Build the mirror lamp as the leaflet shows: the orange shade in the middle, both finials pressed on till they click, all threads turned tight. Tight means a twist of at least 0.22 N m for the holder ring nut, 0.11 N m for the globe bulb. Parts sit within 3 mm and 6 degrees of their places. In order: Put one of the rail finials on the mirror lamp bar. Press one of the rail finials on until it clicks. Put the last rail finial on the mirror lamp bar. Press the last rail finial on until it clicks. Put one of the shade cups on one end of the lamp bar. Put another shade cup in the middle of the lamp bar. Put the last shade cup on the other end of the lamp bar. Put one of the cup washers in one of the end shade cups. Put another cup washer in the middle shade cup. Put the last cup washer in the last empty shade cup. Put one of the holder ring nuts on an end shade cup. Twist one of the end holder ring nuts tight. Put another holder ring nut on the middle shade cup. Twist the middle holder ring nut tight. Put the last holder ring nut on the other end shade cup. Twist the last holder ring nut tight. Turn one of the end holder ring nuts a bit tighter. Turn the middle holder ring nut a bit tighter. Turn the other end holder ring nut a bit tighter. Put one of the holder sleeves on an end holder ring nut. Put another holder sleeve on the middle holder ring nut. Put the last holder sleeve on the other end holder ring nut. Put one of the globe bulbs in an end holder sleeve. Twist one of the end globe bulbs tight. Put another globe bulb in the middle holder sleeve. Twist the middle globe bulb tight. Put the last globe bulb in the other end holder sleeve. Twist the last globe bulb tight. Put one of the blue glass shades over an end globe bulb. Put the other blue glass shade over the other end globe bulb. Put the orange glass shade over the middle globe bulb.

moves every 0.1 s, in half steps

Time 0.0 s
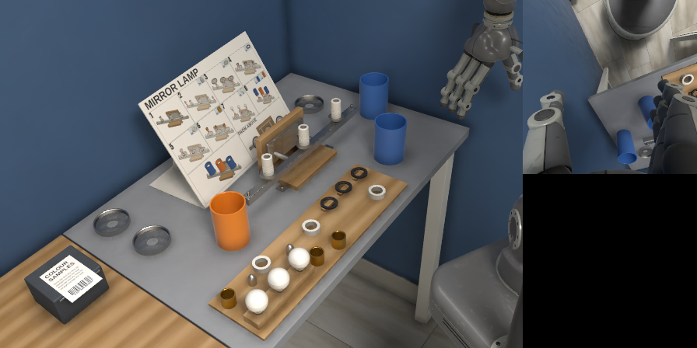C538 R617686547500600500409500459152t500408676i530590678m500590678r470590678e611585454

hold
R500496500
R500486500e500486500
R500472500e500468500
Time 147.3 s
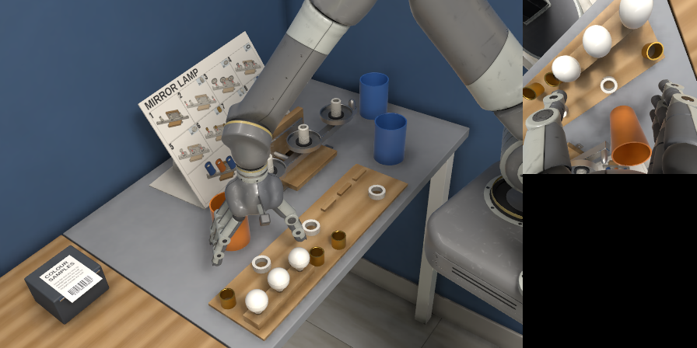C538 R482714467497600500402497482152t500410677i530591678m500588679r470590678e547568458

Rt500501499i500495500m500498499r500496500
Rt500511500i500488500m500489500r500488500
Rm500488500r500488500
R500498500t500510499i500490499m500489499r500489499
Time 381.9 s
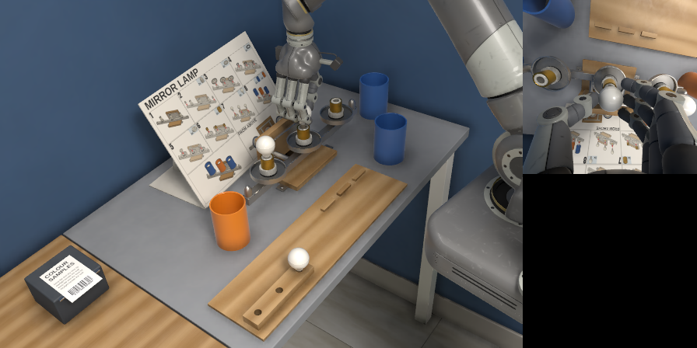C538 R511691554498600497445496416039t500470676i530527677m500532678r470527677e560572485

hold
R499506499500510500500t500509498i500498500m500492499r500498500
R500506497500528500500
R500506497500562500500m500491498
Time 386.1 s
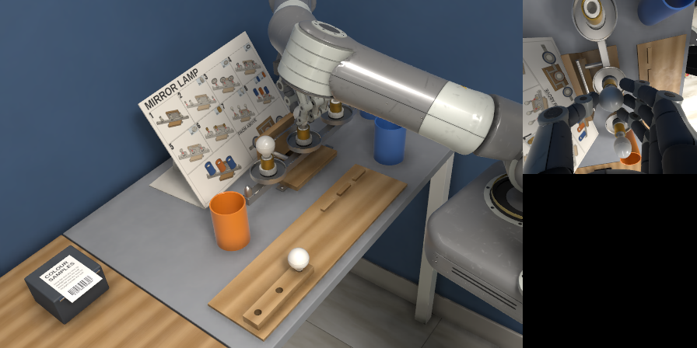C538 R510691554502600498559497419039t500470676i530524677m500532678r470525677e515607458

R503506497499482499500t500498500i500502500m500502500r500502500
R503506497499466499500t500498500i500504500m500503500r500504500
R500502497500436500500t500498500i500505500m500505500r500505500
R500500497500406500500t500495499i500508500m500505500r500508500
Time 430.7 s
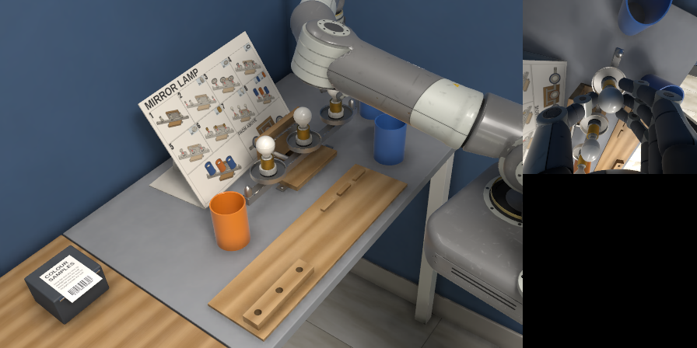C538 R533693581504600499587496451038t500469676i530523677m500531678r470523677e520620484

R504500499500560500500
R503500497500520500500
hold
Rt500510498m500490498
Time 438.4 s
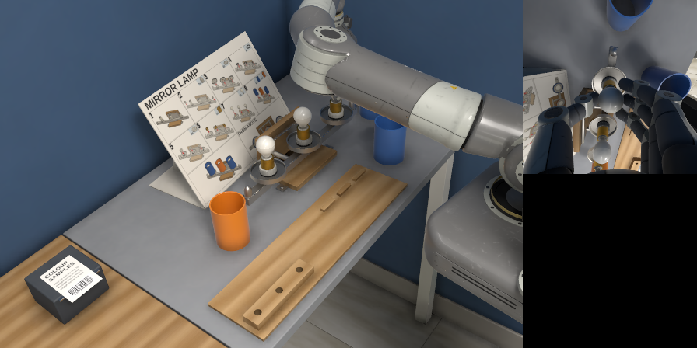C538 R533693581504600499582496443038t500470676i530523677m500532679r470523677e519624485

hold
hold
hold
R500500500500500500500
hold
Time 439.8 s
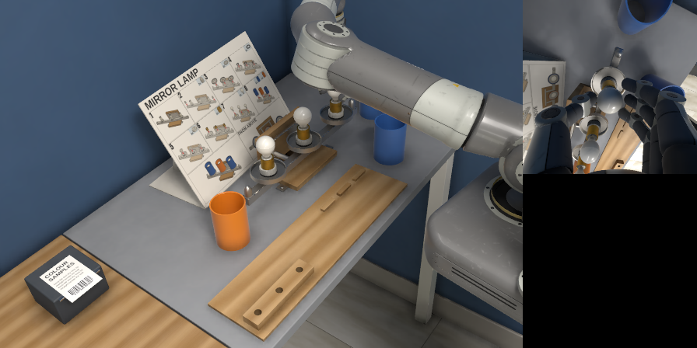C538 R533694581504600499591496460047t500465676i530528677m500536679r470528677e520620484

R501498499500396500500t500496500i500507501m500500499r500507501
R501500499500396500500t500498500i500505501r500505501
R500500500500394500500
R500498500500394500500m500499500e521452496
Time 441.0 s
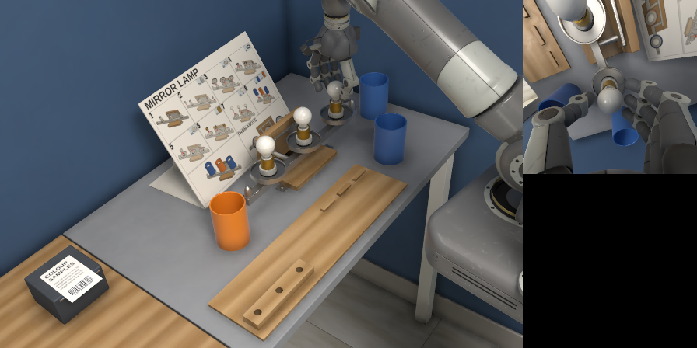C538 R534693581498600503445496583051t500462676i530535678m500536678r470535678e540588487

R500500500500396500500
R499500501500396500500
R501500501500396500500
R501498501500394500500e536488521
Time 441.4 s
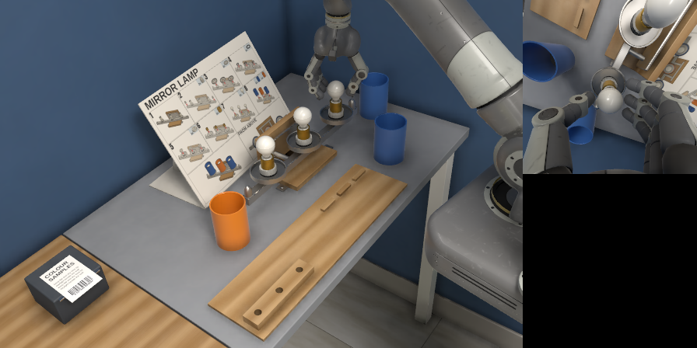C538 R534693581496600500402496517051t500462676i530535678m500536678r470535678e549583492

R500500500500394500500
R499500501500396500500
R501500501500396500500e528496520
R500500500499396501500
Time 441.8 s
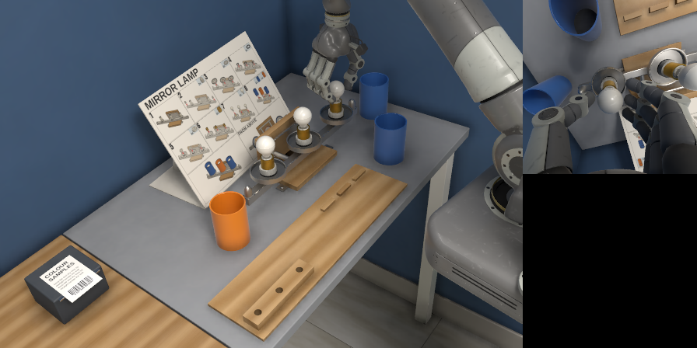C538 R534693581497600497420496440051t500462676i530535678m500536678r470535678e557582496

R499500499499394501500
R500498500500412500500
R500498500500454500500
hold
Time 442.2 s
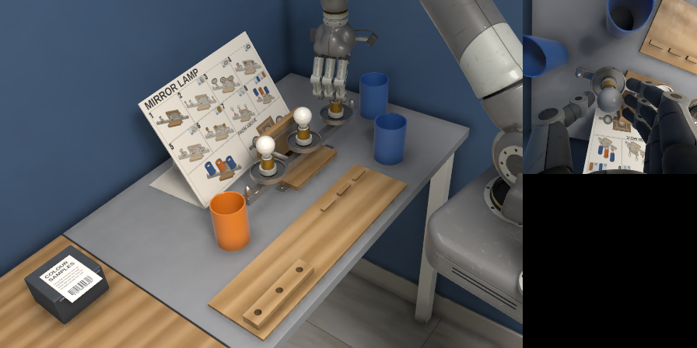C538 R534693581499600496460496408051t500462676i530535678m500536678r470535678e562581499

hold
hold
R500500500500504500500t500508499i500493500m500494500r500493500
R500500500t500513499i500488500m500488500r500488500
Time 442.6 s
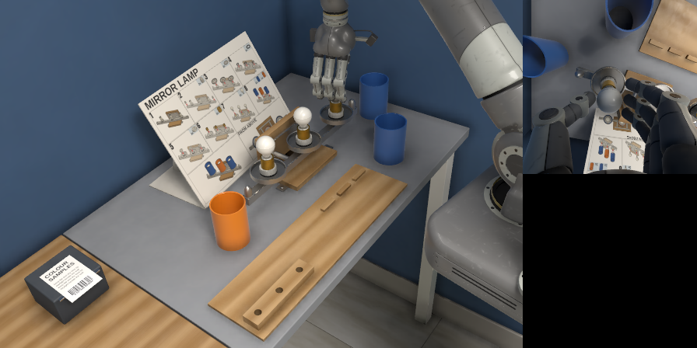C538 R533693581499600496459496409045t500465676i530532678m500533678r470532678e562581499

R500500500500506500500t500513500i500488500m500488500r500488500
R500500500500510500500t500501500i500501500m500501500r500501500
R500502497500522500500t500506497i500502499m500498498r500502499e487502493
R500502497500536500500t500512495i500499498m500493497r500499498
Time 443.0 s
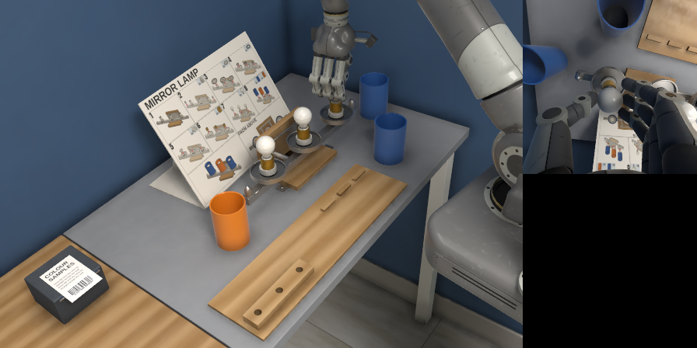C538 R533693581498600496451496413040t500467676i530528678m500531678r470527678e560582499

R500500497500564500500t500516494i500494498m500491497r500494498
R500500497500592500500
R500498497500604500500t500516495i500495499m500489498r500495499
R497498497500604500500m500488498e465504478
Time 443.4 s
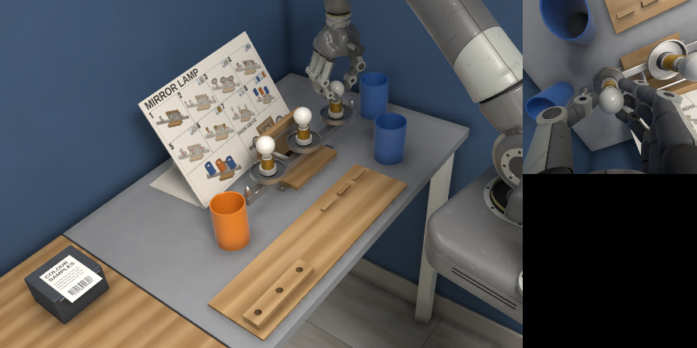C538 R534694582496600498405496468038t500470675i530521676m500532678r470521676e556582496

R497498497500604500500
R496498498500604500500t500515496i500498500m500486497r500498500
R496498498501606499500
R496498498501606499500e455518474
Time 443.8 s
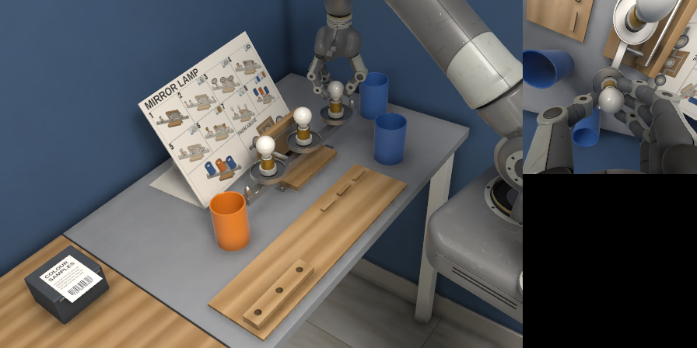C538 R534694581496600501411496546038t500471675i530519676m500532678r470519676e549584491

R496498501500604500500
R496498501500604500500
R496498501500604500500e452532479
R497498503500606500500
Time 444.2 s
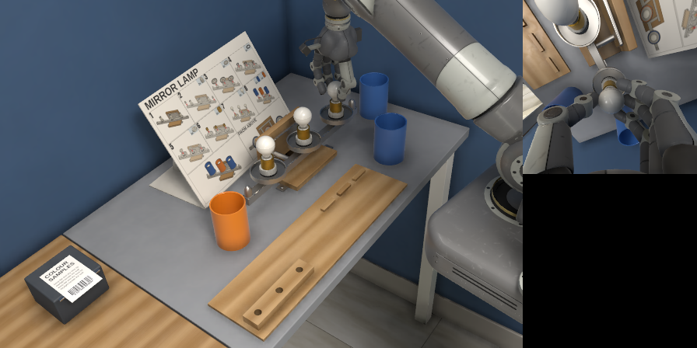C538 R534694581497600503462496592038t500471675i530519676m500532678r470519676e539589486

R497498503499606499500
R498498504499604499500
R500498503501604499500e458548488
R500498503501606499500
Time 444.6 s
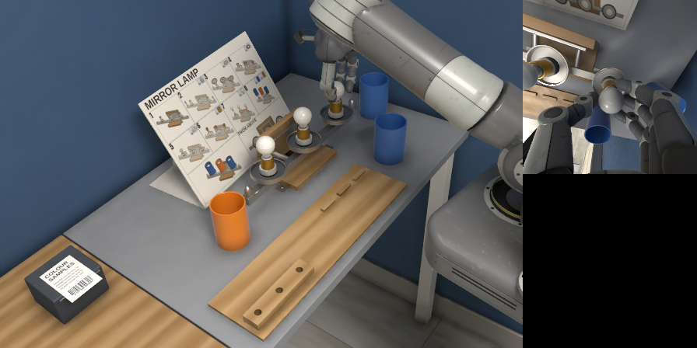C538 R533694581502600504549496587038t500471676i530519676m500532678r470519676e530598483

R501498504500604500500
R504498504500604500500t500516495i500498500m500484496r500498500e472552502
R503498503500604500500
R504498502500602500500
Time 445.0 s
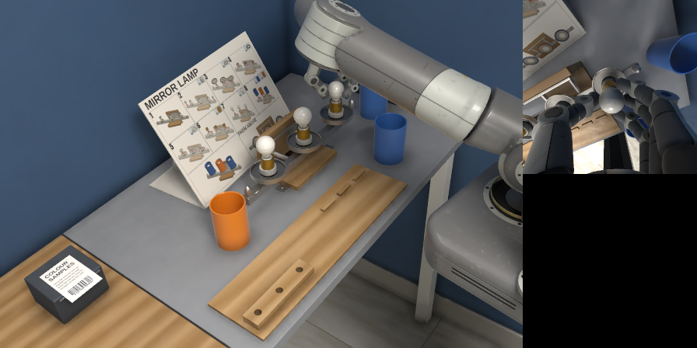C538 R533694581504600502594496534038t500471676i530518676m500532678r470518676e523610482

R506498503500592500500
R507498502500580500500e487542507
R506498503500572500500
R507498502500566500500
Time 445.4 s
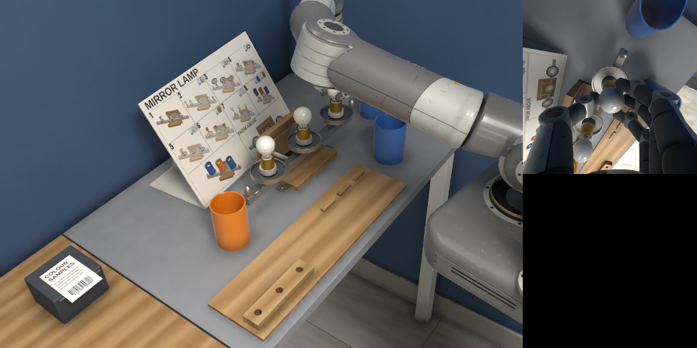C538 R532694581504600499594496467037t500472675i530517676m500532678r470517676e520619483

R506496500501558501500t500516495i500499500m500481496r500499500
R507496502500552500500
R508496503500548500500
R508496500500540500500e497522506
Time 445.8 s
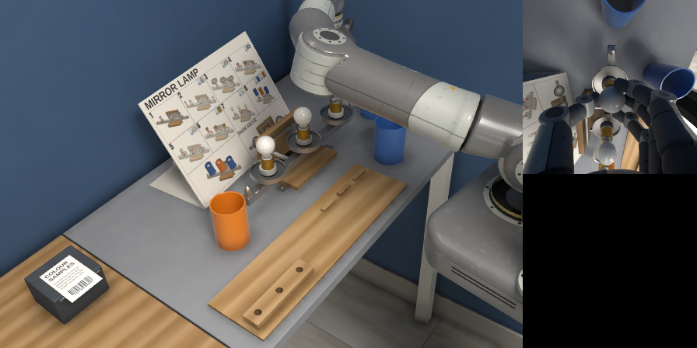C538 R532694581503600498576496435037t500472676i530514675m500532679r470516676e519623484

R507496499500524500500
Ri500504501m500481494
R507494496
hold
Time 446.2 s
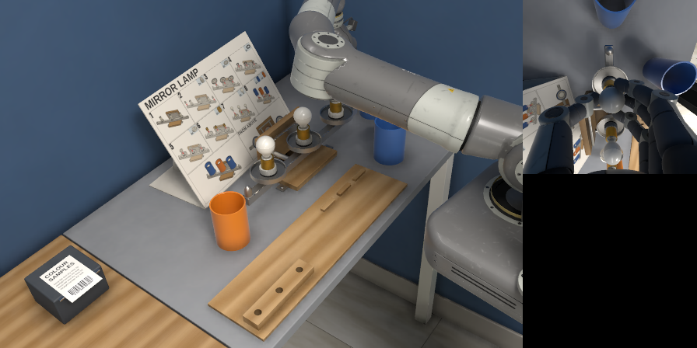C538 R532694582503600498572496431037t500471676i530516676m500532679r470516676e519625485

R501498499500500500500
hold
Ri500499500
hold
R500500500500500500500
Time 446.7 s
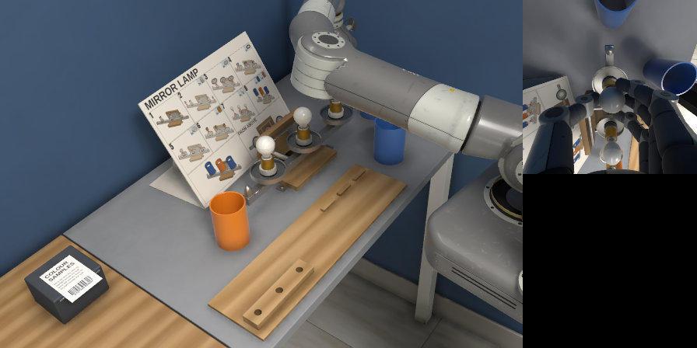C538 R532694582503600498573496432037t500472676i530517676m500532679r470516676e519625485

hold
R501498499
hold
Rt500515495m500481495
R503496497500502500500t500507498i500499500m500491498
R506494497500506500500t500499500i500501500m500500501
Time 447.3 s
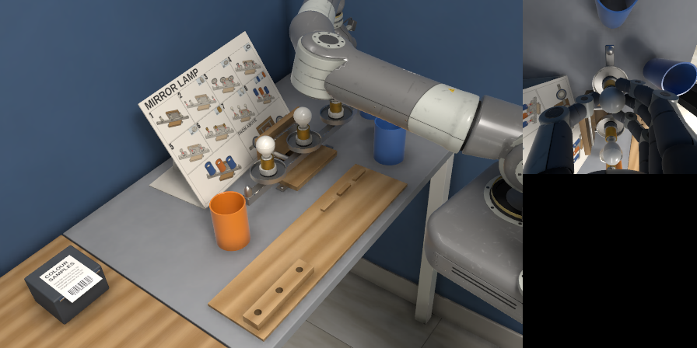C538 R532694582503600498573496432037t500472676i530517676m500533679r470516676e519625485

R509494497t500499500i500502500m500502500r500502500
Rt500498500i500504500m500503500r500503500
Rt500498499i500505500m500504499r500505500
Rt500494499i500513501m500508499r500514501
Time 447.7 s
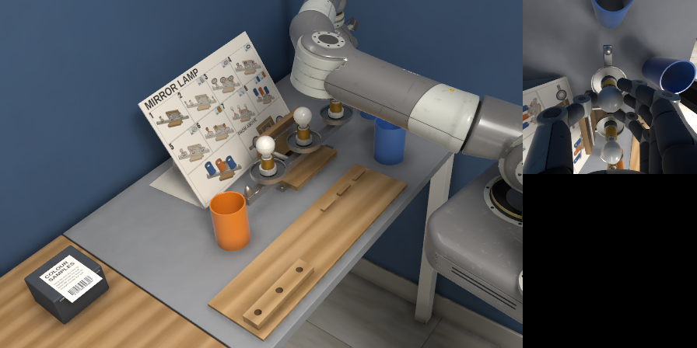C538 R533694581503600498572496430045t500467676i530521676m500535679r470519676e519625485

Rt500484499i500521502m500514499r500522502
Rt500473499i500525502m500520499r500529502
Rt500478499i500525500m500518499r500526501
Rt500487500i500517500m500509500
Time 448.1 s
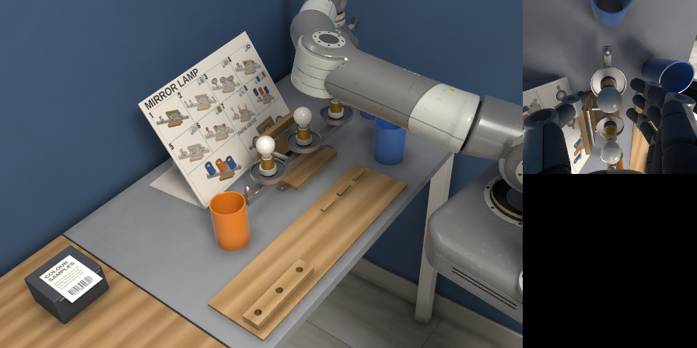C538 R533693581503600498571496430085t500446676i530547678m500554678r470548678e519625485

Rt500496500m500502500
hold
R500498500
hold
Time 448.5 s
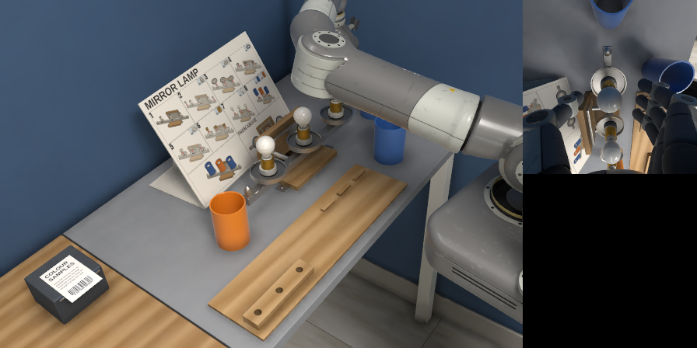C538 R533693581503600498571496430092t500442676i530556678m500557678r470555678e519625485

R500496500
R500496500
R500480500
R500456500
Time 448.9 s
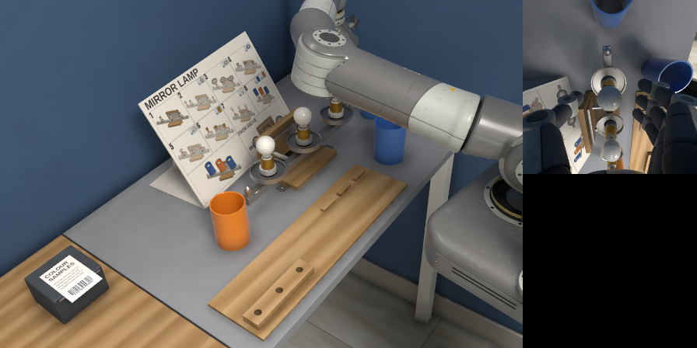C538 R533691581503600498571496430092t500442676i530556678m500557678r470555678e519623485

R503442500499494499500
R507440504499482499500
R511454512500460500500
R517472517500436500500
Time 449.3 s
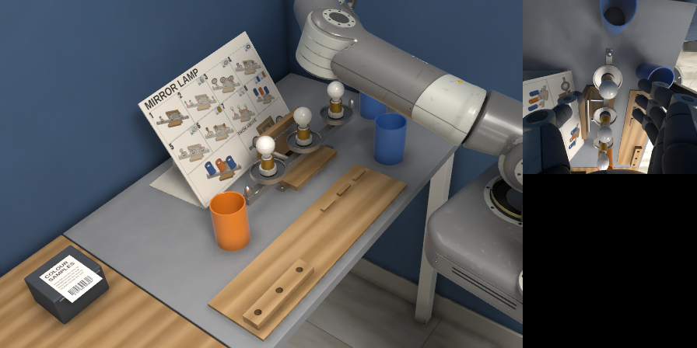C538 R534680582504600498579496438092t500442676i530556678m500557678r470555678e523614486

R522486523500418500500e525462515
R525494526500410500500e528464518
R526500525500408500500e531462515
R525500523500408500500e532462513
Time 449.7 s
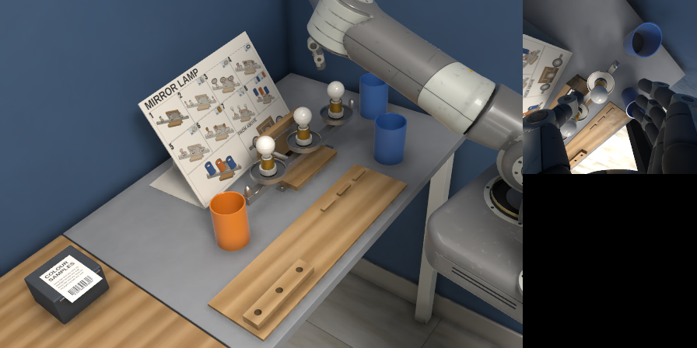C538 R540678588504600500600496507092t500442676i530556678m500557678r470555678e529605489

R525500523500408500500e535462516
R524500525501406501500e536464518
R526498525501406501500
R526498525500408500500
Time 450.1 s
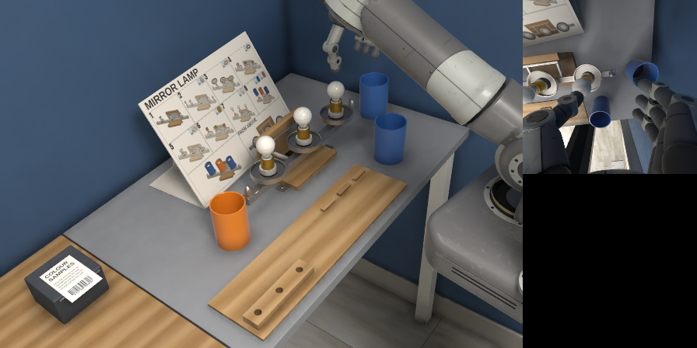C538 R546678593502600503570496571092t500442676i530556678m500557678r470555678e538597493

R526500525500408500500
R528504526500406500500
R529508530501408501500e542488529
R532514533501410501500
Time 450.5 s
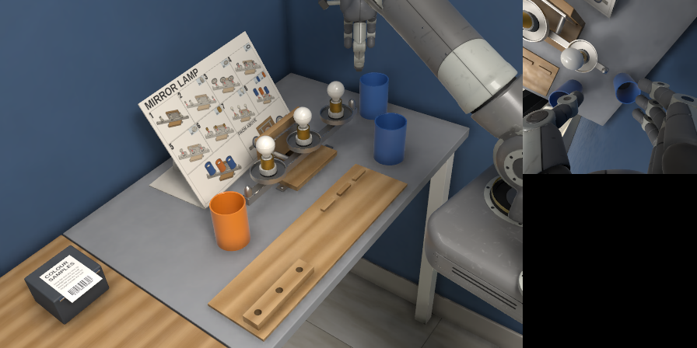C538 R552678600499600504505496600092t500442676i530556678m500557678r470555678e548592500

R536532538500420500500
R539548543501438499500
R539562543500460500500
R533570540501484501500
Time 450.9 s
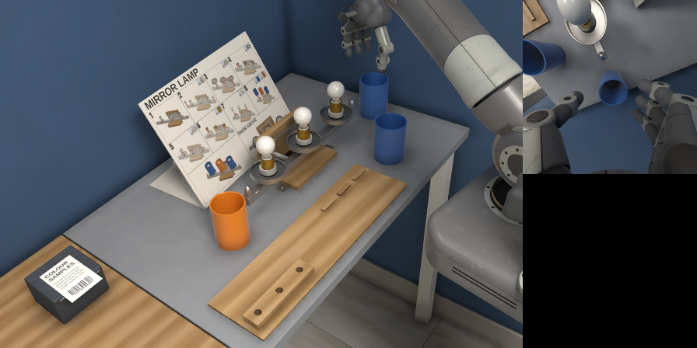C538 R559687608498600503460497591092t500442676i530556678m500557678r470555678e558597511

R528564532
R517548520
R507532510
R503520503
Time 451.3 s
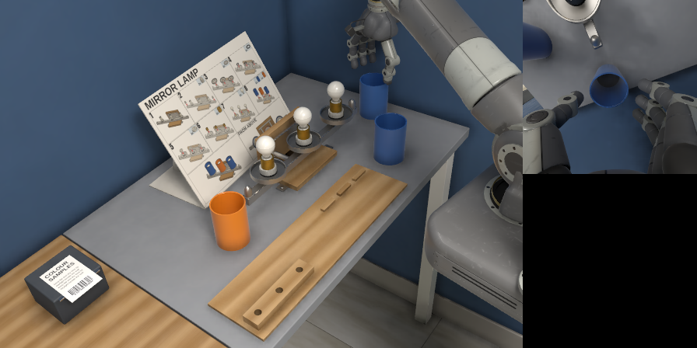C538 R564700614498600503456496590092t500442676i530556678m500557678r470555678e560604517

R500510500
hold
hold
hold
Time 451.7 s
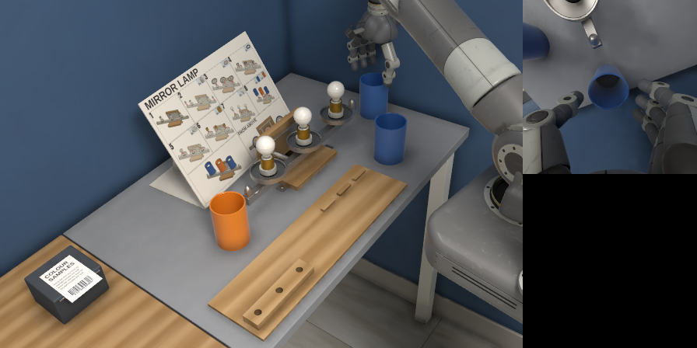C538 R564701614498600503457496590092t500442676i530556678m500557678r470555678e560605517

hold
R500516497
R497532494
R496542496499500499500e487524504
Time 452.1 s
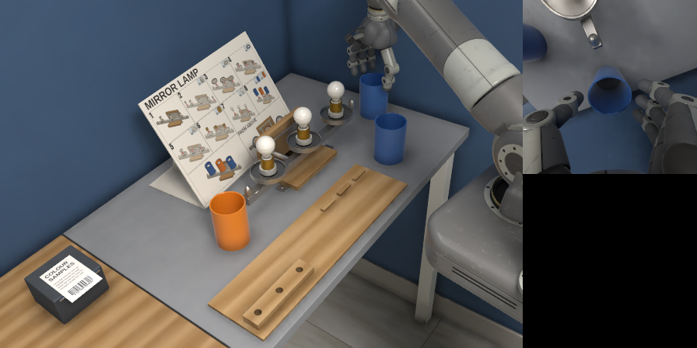C538 R563706613498600503457496590092t500442676i530556678m500557678r470555678e560606517

R499540499
R500530500
R501518501
hold
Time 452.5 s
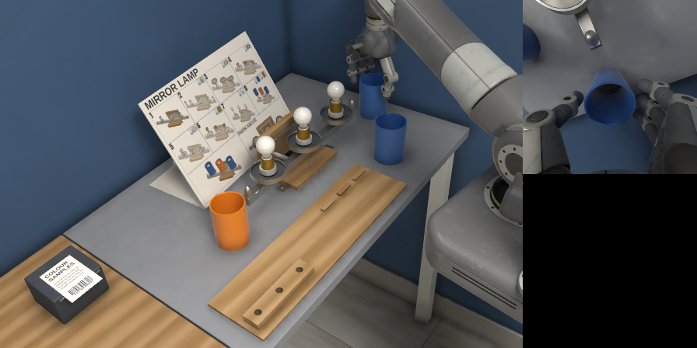C538 R564712613498600503457497590092t500442676i530556678m500557678r470555678e558610518

hold
hold
hold
Rt500509500i500492500m500492500r500491500
Rt500513500i500488500m500488500r500488500
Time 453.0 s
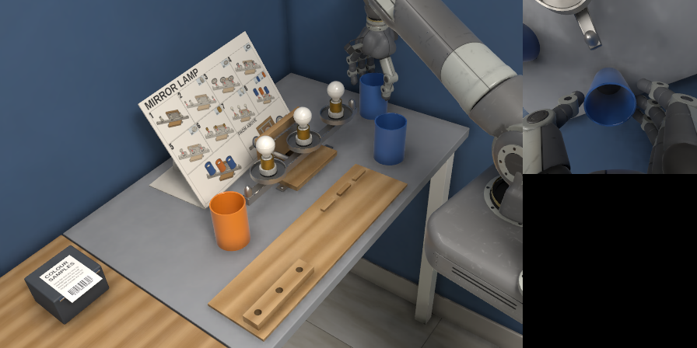C538 R563712613498600503457497590089t500443676i530554678m500555678r470554678e558610518

Rt500512500i500488500m500488500r500488500
Rt500512500i500489500m500488500r500490500
R500500500t500504500i500501500m500498500r500501500
Rt500509499i500500499m500495499r500499500
Rt500514498i500498499m500491499r500498500
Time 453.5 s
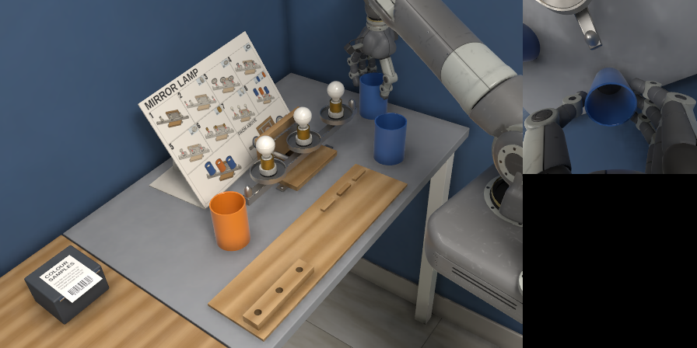C538 R563712613498600503457497590075t500452676i530543678m500550678r470543678e558610518

Rt500513498
R500494500t500515498i500494500m500485499r500494499
R500484500t500515498m500484498r500493499
R500466500m500483498
